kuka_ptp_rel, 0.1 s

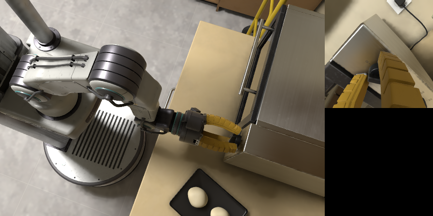R joints -3 45 133 -88 30, 612 28 192, 100 5 1, 5 -87 -50, 31. Torso joints 541. Camera 472 -157 955, -9 26 -96, 94 33 0

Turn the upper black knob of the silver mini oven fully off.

PTP_REL {A1 -0.07, A2 -0.03, A3 -0.11, A4 0.15, A5 0.00}
GRIP(12.9)
